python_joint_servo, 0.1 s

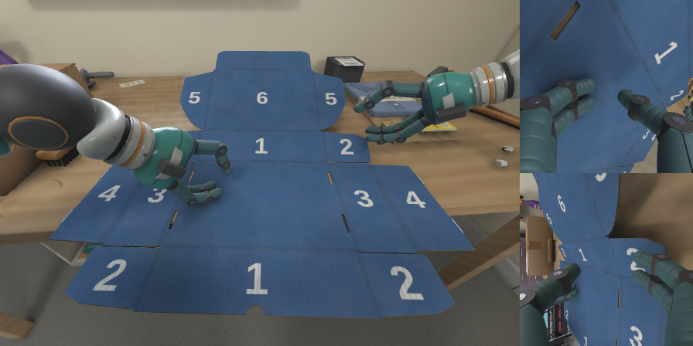R joints 43 56 -39 77 -63 46 -89, 566 -218 841, 37 75 -54, 7 -60 -79, 57, tips 0 -37 145, 12 37 146, -12 37 146. L joints 44 49 -58 110 -138 46 18, 463 76 779, 42 -49 -76, 49 -59 65, 24, tips 0 21 145, 12 -20 146, -12 -20 146. Torso joints 477. Base. Head 0 42. Camera 191 0 1037, 74 0 -67, 0 -100 0
right.servo_j([0.742, 0.973, -0.680, 1.338, -1.092, 0.809, -1.545])
right.gripper.move(0.057)
right.move_thumb(0.000, -0.037, 0.145)
right.move_index(0.012, 0.037, 0.146)
right.move_middle(-0.012, 0.037, 0.146)
left.servo_j([0.770, 0.863, -1.008, 1.912, -2.405, 0.800, 0.322])
left.gripper.move(0.024)
left.move_thumb(0.000, 0.021, 0.145)
left.move_index(0.012, -0.020, 0.146)
left.move_middle(-0.012, -0.020, 0.146)
torso.move(0.477)
base.move(0.000, 0.000, 0.000)
head.move(0.000, 0.733)

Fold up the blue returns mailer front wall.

right.servo_j([0.679, 1.095, -0.743, 1.599, -1.163, 0.716, -1.323])
right.gripper.move(0.058)
left.servo_j([0.929, 0.837, -1.101, 1.819, -2.183, 0.911, 0.167])
left.gripper.move(0.027)
left.move_index(0.012, -0.023, 0.148)
left.move_middle(-0.012, -0.023, 0.147)
